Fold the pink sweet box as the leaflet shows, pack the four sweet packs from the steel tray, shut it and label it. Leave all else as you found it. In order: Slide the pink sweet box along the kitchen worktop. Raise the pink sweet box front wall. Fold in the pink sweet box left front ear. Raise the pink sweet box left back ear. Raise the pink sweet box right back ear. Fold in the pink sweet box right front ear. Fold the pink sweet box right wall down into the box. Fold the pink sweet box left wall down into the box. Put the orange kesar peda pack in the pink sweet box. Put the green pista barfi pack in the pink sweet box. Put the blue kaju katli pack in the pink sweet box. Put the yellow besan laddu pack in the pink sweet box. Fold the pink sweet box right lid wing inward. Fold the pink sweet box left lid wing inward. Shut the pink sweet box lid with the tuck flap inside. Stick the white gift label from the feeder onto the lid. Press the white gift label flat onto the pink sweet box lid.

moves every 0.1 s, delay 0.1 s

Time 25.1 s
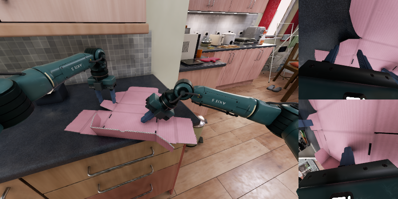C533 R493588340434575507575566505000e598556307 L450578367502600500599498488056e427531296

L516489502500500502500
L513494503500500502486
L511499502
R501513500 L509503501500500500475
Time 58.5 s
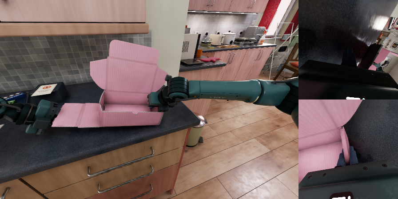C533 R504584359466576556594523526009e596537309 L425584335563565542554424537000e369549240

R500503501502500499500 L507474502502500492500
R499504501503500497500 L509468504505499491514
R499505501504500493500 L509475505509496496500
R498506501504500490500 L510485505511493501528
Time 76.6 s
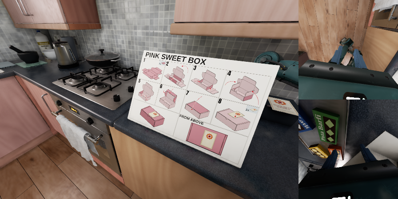C533 R578578361464593513507516402070e620537286 L414558269500600500563500578035e366535220

R465500532488512500500
R473499525491510500500
R482500516494506500500
R492500508498503500500
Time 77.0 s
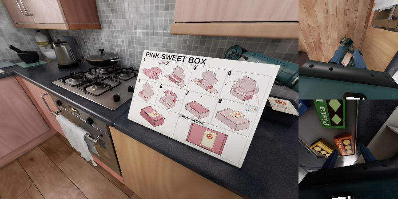C533 R565578374466594503490500400070e607534301 L414558269500600500563500578035e366535220

R497500502
hold
hold
hold
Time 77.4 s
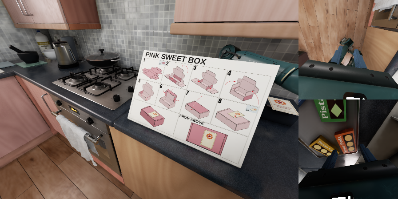C533 R564578375466594504490500401070e606534301 L414558269500600500563500578035e366535220

hold
R501500500
hold
R501500500
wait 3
R499504501
R498509501
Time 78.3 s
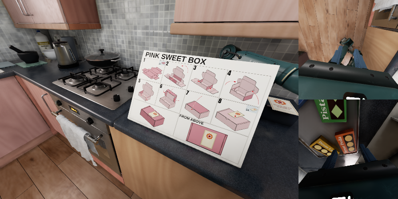C533 R564579375466594504490500401070e606534301 L414558269500600500563500578035e366535220

R497514501
R498515501
R499514500
R500511500
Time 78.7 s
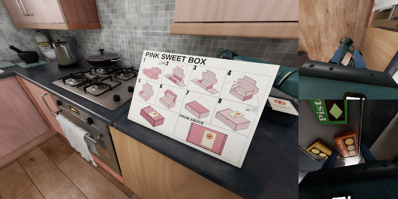C533 R563585375466594503490500401070e606536302 L414558269500600500563500578035e366535220

R500506500
hold
R500502500500500500497
hold
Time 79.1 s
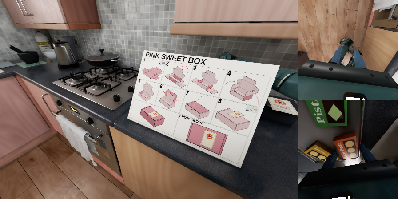C533 R563585375466594503490500401068e606537302 L414558269500600500563500578035e366535220

R500502500500500500497
hold
R500502501500500500497
hold
